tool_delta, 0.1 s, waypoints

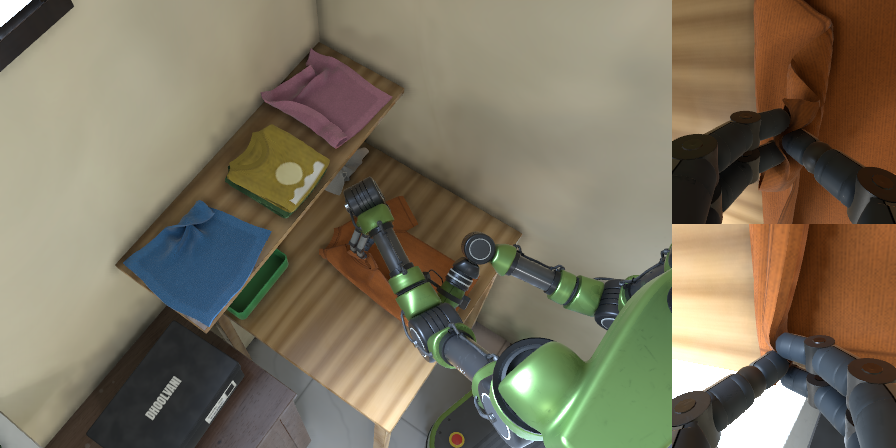R 182 1644 524, -23 91 -33, 53 40 74, 0, tips 0 -6 145, 12 4 147, -12 4 147. L 4 1608 711, -23 92 -32, 67 39 62, 0, tips 0 7 146, 12 -5 147, -12 -5 148. Base. Camera 2493, -4 90 44, 100 4 0

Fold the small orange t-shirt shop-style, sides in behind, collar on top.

R500479501486501500500t500530480i500474484m500473484 L493455497486501486500t500468478i500525485m500528483 B500499500
